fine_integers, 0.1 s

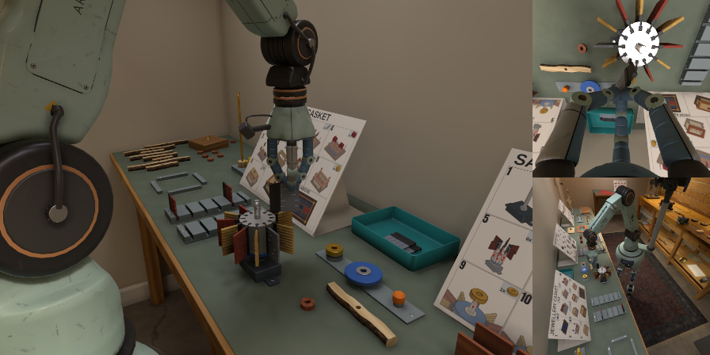R 350 -237 193, 0 0 -100, 100 8 0, 0, tips 0 -11 146, 5 4 146, -5 3 145. Base. Camera -334 -258 455, 93 9 -34, 9 -100 -3
35031,-23676,19267,21265,23091,30,0,0,-1087,14580,546,357,14581,-503,323,14514,0,0,0

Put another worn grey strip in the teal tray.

35776,-26282,20969,20620,23394,736,1764,0,834,13438,-1863,-1059,12577,1811,-1083,12587,-17,-11,0
